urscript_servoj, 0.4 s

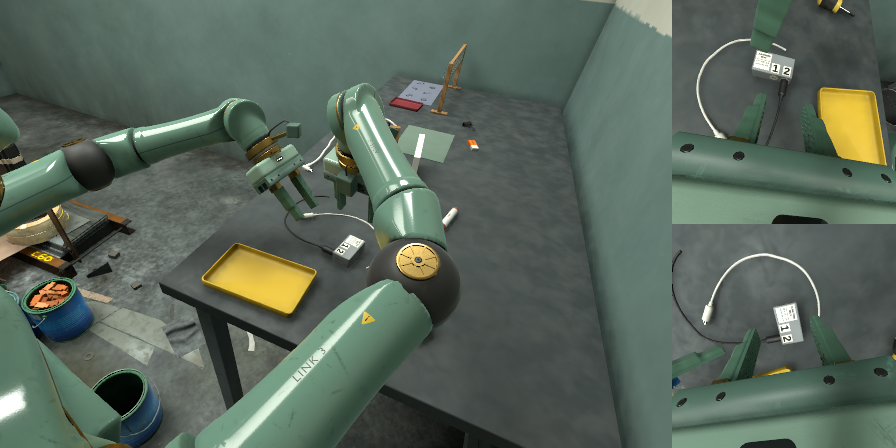R joints 126 20 -89 66 -126 113 -170, 705 -137 115, 21 0 -98, -2 -100 -1, 59. L joints 108 16 -71 66 -95 83 -68, 669 -38 95, 0 -72 -70, -100 0 0, 40. Torso joints 111. Camera 199 -362 522, 69 36 -63, 51 -86 6
servoj([2.1992, 0.3542, -1.5542, 1.1487, -2.1949, 1.9677, -2.9696]) # right
rq_move(119) # right
servoj([1.8808, 0.2724, -1.2362, 1.1450, -1.6511, 1.4567, -1.1824]) # left
rq_move(161) # left
set_torso([0.111])

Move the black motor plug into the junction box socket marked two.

halt
